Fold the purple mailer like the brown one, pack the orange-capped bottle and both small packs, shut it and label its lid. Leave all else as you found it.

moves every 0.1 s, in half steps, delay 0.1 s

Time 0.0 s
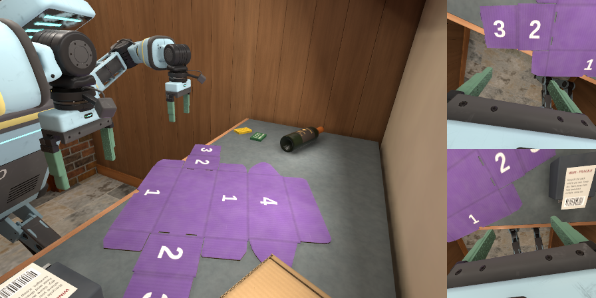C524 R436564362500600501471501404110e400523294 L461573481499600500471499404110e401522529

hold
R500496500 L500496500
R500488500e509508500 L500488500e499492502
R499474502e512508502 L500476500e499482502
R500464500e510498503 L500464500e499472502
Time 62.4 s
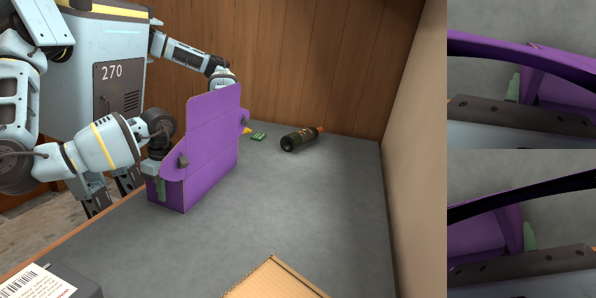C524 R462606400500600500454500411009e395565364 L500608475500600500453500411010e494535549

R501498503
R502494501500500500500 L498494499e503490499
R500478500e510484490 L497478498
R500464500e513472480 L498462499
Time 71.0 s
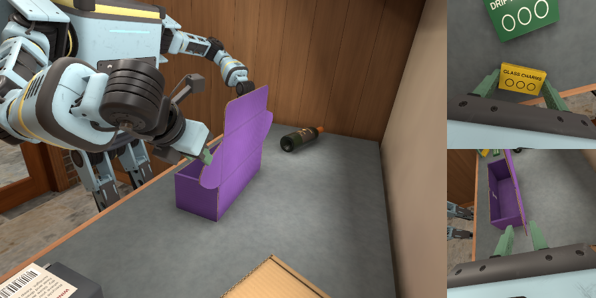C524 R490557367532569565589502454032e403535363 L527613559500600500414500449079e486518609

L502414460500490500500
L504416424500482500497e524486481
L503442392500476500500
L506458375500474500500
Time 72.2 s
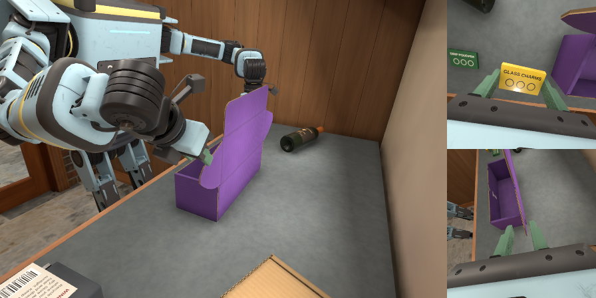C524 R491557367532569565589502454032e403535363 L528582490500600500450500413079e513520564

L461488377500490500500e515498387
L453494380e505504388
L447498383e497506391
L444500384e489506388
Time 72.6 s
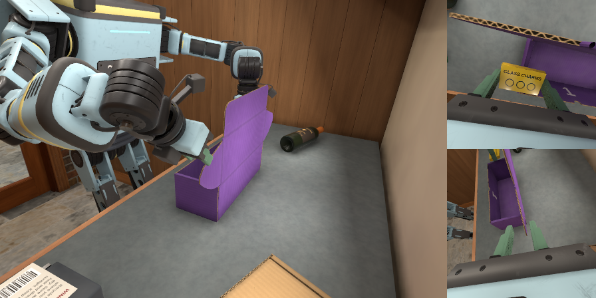C524 R490557367532569565589502454032e403535363 L518581464500600500454501411079e514520540

L444500384499500502500e480506388
L442498383e471504385
L442500383e459500385
L442502383e450500385
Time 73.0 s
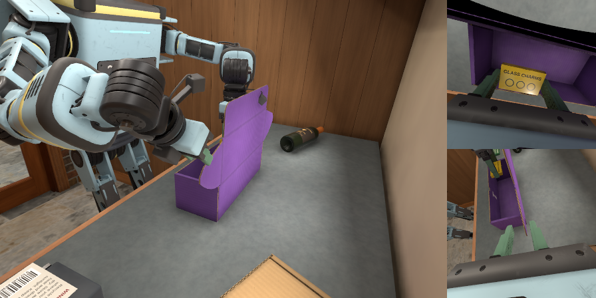C524 R490557367532569565589502454032e403535363 L506581438500600501454500411079e508521515

L445508389e440502391
L457546414e442522412
L472584440e445540439
L488618473e454558463
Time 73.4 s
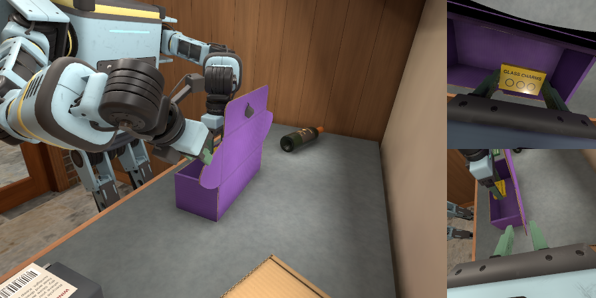C524 R490557367532569565589502454032e403535363 L497590419500600500454500411079e495525495

L498622492e462560481
L503606504e469550490
L501578503499500502500e475536491
L503538502
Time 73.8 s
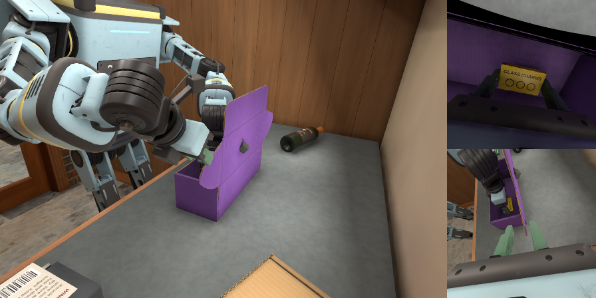C524 R491557367532569565589502454032e403535363 L496611418500600500454500411079e487535491

L501516503500500500500
hold
hold
hold
hold
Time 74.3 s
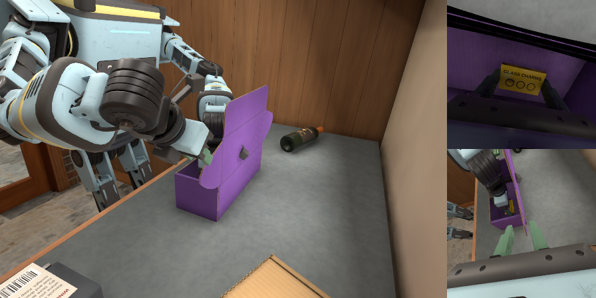C524 R490557367532569565589502454032e403535363 L496613418500600500454500411079e487536491

hold
L503498499
hold
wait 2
L497500501500500500515
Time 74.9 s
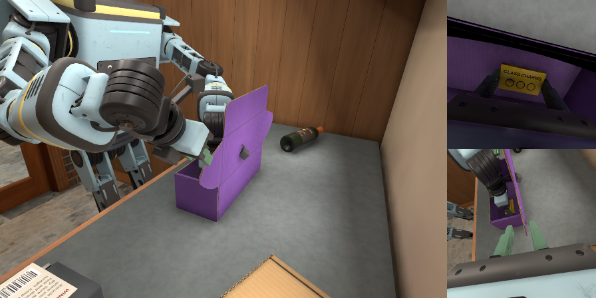C524 R490557367532569565589502454032e403535363 L497613418500600500454500411079e487536491

hold
hold
hold
L500472500
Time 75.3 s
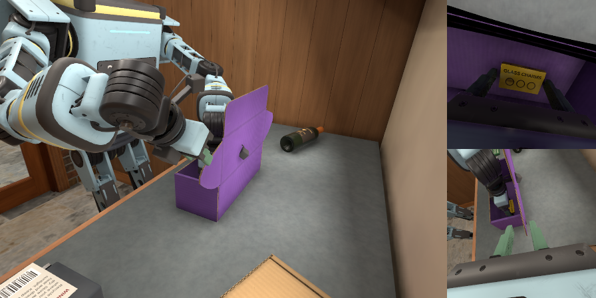C524 R490557367532569565589502454032e403535363 L496613418500600500454500411094e487536491

L499422502
L498384503
L495374504
L503390523500500500503e540444527
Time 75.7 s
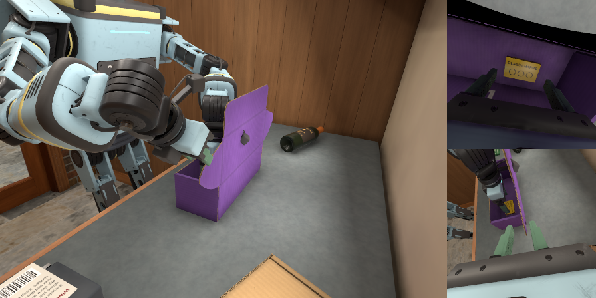C524 R490557367532569565589502454032e403535363 L496595419500600500454500411094e494527495

L522418554e553456557
L542454585e560476584
L551484605500500500500
L555500611500500500503
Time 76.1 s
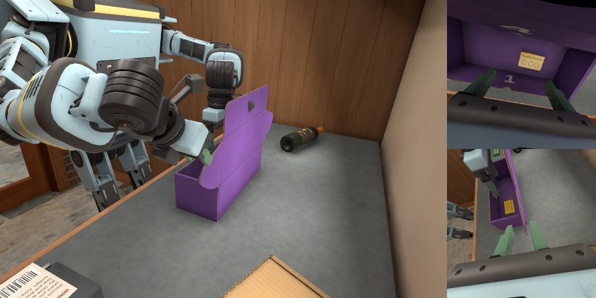C524 R490558367532569565589502454032e403535363 L502580432500600500454500411097e506521512

L556504612
L556504612e531496609
L555506614e523492609
L555504614502500501505
